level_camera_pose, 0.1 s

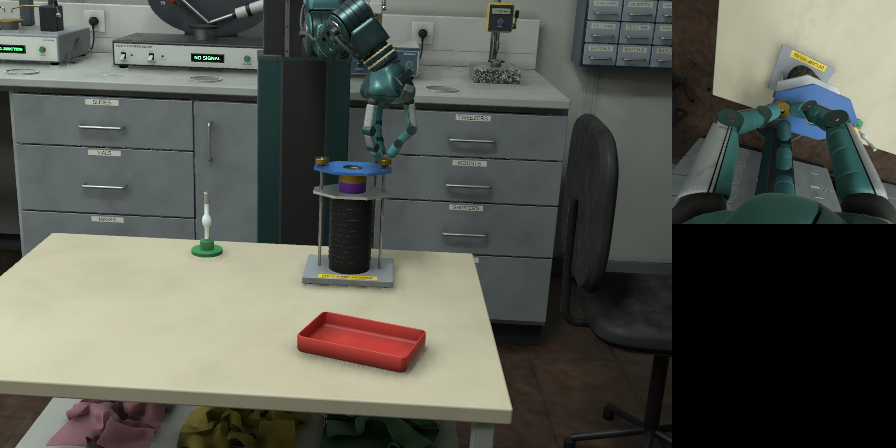R 100 351 1592, -1 100 0, -98 -1 20, 14, tips 0 -14 152, 14 8 153, -13 8 152. Base. Camera 602, 1 30 95, 100 -3 0
R525588648499600500402499520014t500500500i500500500m500500500 B500500500

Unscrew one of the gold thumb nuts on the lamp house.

R525588648500600500426499567014t500499501m499500500
